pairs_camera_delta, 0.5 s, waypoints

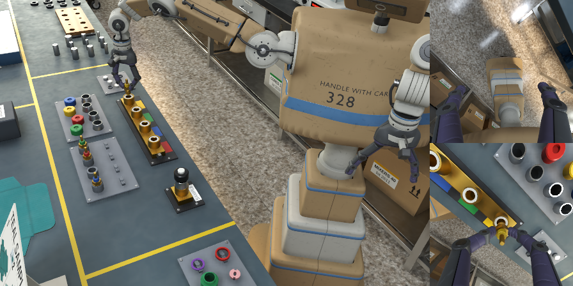R -310 -203 1412, -4 78 62, -93 -26 27, 16, tips 0 -16 146, 0 17 146. L 396 73 948, -3 78 63, -99 -12 10, 126, tips 0 75 146, 0 -74 147. Base. Camera 828, 4 -78 -63

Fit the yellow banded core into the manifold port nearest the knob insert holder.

R: position x=+1 y=+9 z=+6 rotation rx=+0.0 ry=+0.0 rz=-0.1 grip=-15 thumb thumb_x=+0 thumb_y=+15 thumb_z=-6 index index_x=+0 index_y=-23 index_z=-10 | L: position x=+0 y=+0 z=+0 rotation rx=-0.1 ry=+0.0 rz=+0.0
